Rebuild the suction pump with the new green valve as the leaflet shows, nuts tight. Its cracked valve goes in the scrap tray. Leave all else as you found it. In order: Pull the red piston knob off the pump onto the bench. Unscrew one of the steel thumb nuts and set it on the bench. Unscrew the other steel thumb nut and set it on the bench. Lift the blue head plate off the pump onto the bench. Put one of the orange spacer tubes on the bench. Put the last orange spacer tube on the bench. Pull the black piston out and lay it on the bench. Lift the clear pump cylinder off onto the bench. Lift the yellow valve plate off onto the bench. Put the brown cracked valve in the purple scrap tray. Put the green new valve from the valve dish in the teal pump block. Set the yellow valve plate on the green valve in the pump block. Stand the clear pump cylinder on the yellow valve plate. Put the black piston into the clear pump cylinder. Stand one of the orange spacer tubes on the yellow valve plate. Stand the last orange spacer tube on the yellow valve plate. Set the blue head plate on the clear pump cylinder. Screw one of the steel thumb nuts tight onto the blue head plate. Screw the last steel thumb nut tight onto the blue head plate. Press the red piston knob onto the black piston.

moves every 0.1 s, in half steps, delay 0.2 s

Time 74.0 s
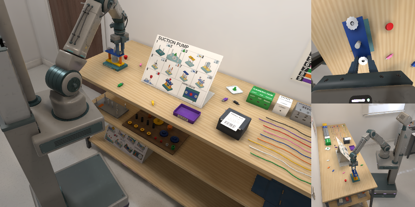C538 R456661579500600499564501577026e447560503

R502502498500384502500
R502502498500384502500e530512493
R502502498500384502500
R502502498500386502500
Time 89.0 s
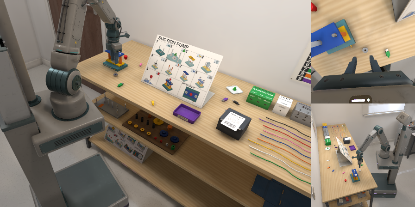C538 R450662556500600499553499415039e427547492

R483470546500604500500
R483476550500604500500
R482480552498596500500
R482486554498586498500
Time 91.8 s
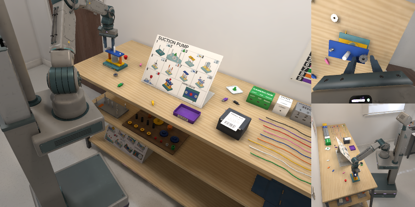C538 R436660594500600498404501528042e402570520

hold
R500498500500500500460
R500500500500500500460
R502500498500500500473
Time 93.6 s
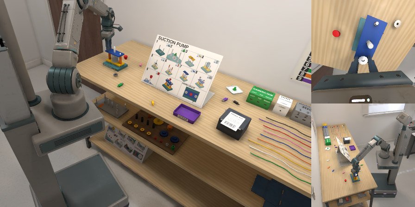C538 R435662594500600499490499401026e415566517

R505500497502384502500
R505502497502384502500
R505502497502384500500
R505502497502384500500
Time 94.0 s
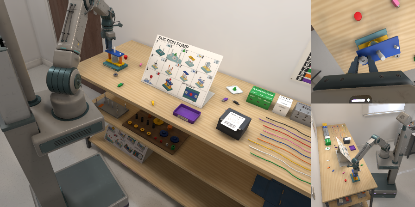C538 R435662594500600499569499428026e422565516

R505502497500384502500
R504502499500384502500
R504502499500384502500
R504502499500384502500
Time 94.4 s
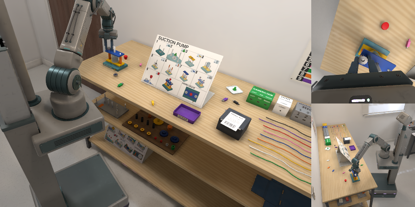C538 R436662594500600499600500506026e429565515

R504502499500384502500
R504502501500384502500
R504502501500384502500
R504502501500384502500
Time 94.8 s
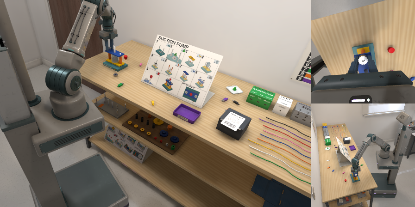C538 R436662594500600499560501580026e436566514

R502502500500386502500
R502502500500386502500
R502502500500384502500
R502504500502384502500
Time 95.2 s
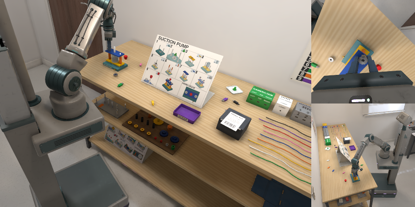C538 R436662594500600499478501598026e443569514

R500504500502384502500
R500504498502384502500
R500504498502392502500
R500504498500432502500
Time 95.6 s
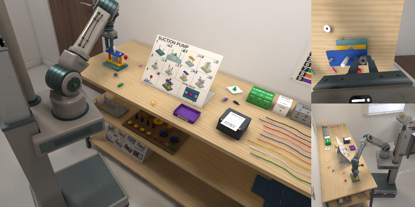C538 R436662595500600499411501546026e450573514

hold
hold
hold
R500500500500500500500
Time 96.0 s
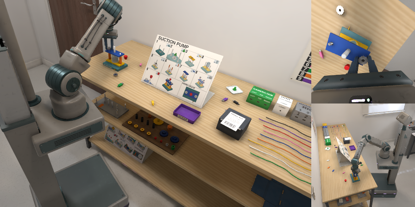C538 R436662595500600499400500507026e454575514

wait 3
R502500500500500500510
R502500500500500500509
hold
hold
R498500498500520500500
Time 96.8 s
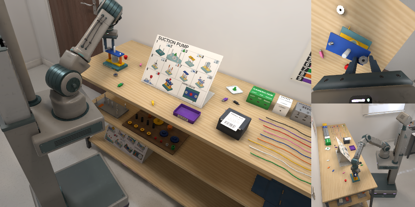C538 R436662595500600499400500506036e454575514

R500502498500564500500
R500502498498600500500
R500500498498612500500
R500500498500614500500
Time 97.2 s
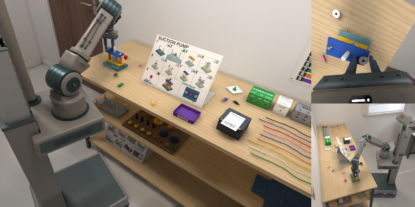C538 R436662595500600499404500528035e452574514

R500500498500616498500
R500500500498616498500
R500498500498616500500
R500498498498616500500
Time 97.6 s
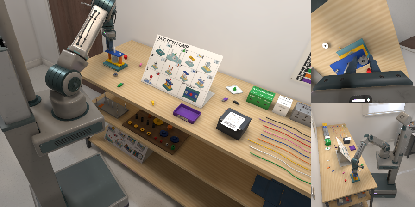C538 R436662594500600499458501591035e446570514

R500500498498616498500
R498500502500616498500
R500498502500614498500
R500498498498614500500
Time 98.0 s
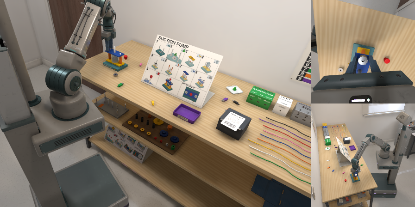C538 R436662594500600498542502591035e439568514

R500500498498616500500
R500500500500616498500
R500498500500616498500
R500498500498614500500
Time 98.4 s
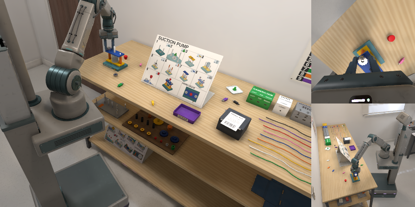C538 R436662594499600498596501527035e432566515

R500500498498614500500
R500500498498616500500
R500498500500616498500
R500500500500616498500
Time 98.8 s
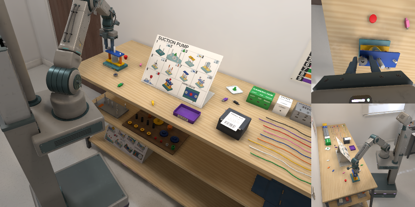C538 R436662594500600498583500444035e425565516

R500500500498616500500
R500500498498614500500
R500500500500614498500
R500498500500616498500
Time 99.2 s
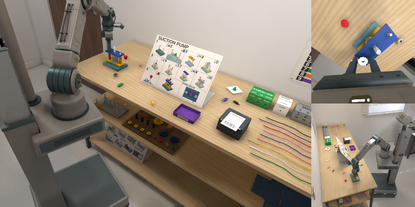C538 R436661594499600499511499401035e418566517

R500498498498616500500
R502500498498616500500
R500500500498614498500
R498500500500614498500
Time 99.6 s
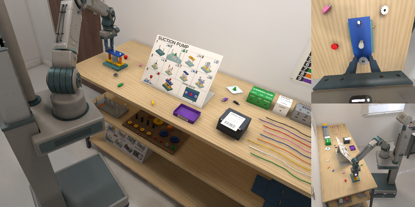C538 R436661594499600499431499427035e412567518

R500500500500616498500
R500498498498598500500
R500500500498552500500
R502500500500516500500
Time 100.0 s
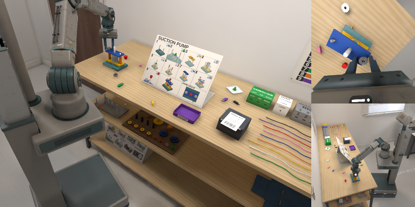C538 R436661594500600499400500505035e405569519

R500500500
hold
R500500500500498500465
R500502500
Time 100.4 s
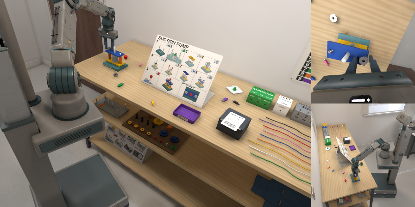C538 R436661594499600499404500529035e404570520

R500502498500482500500
R500500498500438500500
R500500498502400500500
R500500498502386500500
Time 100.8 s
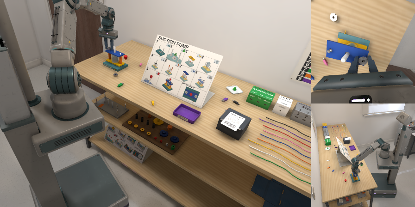C538 R436661594499600499403500524027e404569520

R500500498500384500500
R502500498500384502500
R502500498500384502500
R502500498502384502500
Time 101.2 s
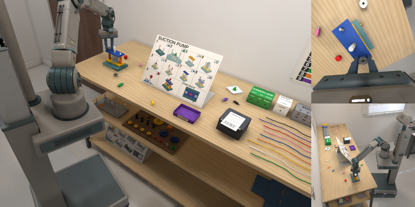C538 R436661594500600499415499447027e410567518

R500500498502384502500
R500500498500384502500
R500500498500384502500
R502500498500386502500
